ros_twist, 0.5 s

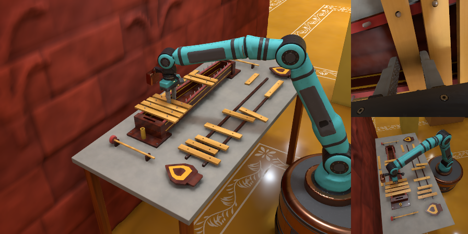R 871 -156 865, -1 1 -100, 50 86 0, 33. Base. Camera 643 1368 1800, 11 -82 -56, -99 -10 -5

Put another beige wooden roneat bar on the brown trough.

twist: {linear: {x: -0.002, y: -0.026, z: 0.067}, angular: {x: -0.01, y: -0.01, z: -0.11}}
gripper: {position: 0.033}
cmd_vel: {linear: {x: 0.000, y: 0.000}, angular: {z: 0.000}}
